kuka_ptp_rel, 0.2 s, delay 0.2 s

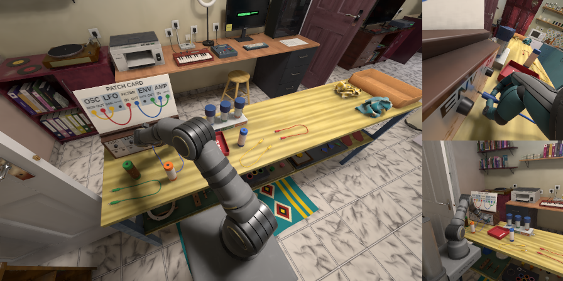R joints -19 47 14 83 -60 69 162, 561 121 45, 42 -2 -91, -4 -100 0, 1, tips 15 29 90, 15 48 92, 6 37 53. Torso joints 521. Base. Camera 11 131 668, 59 -24 -77, -37 -93 0

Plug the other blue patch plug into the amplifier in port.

PTP_REL {A1 -0.04, A2 0.66, A3 -0.06, A4 -1.16, A5 0.05, A6 0.21, A7 -0.51}
GRIP(0.0)
SET_thumb({thumb_x 0.0, thumb_y 2.0, thumb_z -1.3})
SET_index({index_x 1.0, index_y -2.5, index_z -1.9})
